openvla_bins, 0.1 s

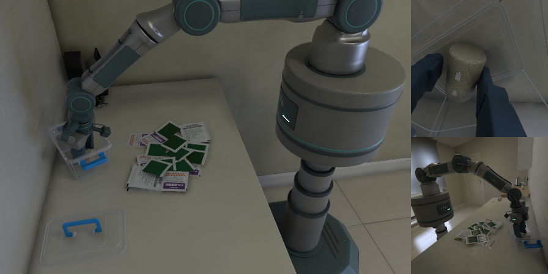R -389 74 1102, -24 74 63, -15 62 -77, 55. Camera 1514, 0 -79 -62

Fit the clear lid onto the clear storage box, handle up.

128 127 127 128 128 128 156
